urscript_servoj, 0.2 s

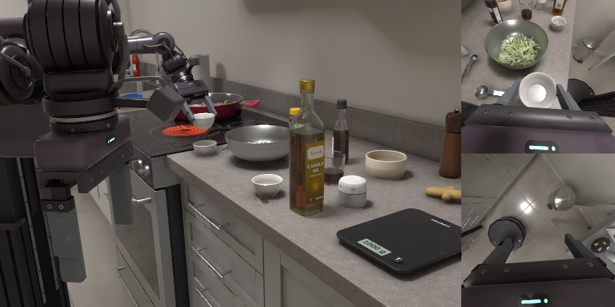R joints 5 131 -14 107 -70 37 106, 363 -494 208, 0 0 -100, 0 -100 0, 110. L joints 91 141 -90 120 -67 38 35, 248 466 128, 52 -46 -72, -67 -75 0, 75. Torso joints 757. Base. Camera 578 -894 426, -17 94 -29, 99 17 -4
servoj([0.0916, 2.2887, -0.2395, 1.8604, -1.2235, 0.6478, 1.8549]) # right
rq_move(0) # right
servoj([1.5944, 2.4528, -1.5758, 2.0864, -1.1741, 0.6576, 0.6153]) # left
rq_move(82) # left
set_torso([0.757])
set_base([0.000, 0.000, 0.0000])

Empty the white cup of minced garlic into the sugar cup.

servoj([1.5977, 2.4524, -1.6453, 2.0760, -1.1326, 0.6296, 0.5865]) # left
rq_move(104) # left
set_base([0.000, 0.000, -0.0002])
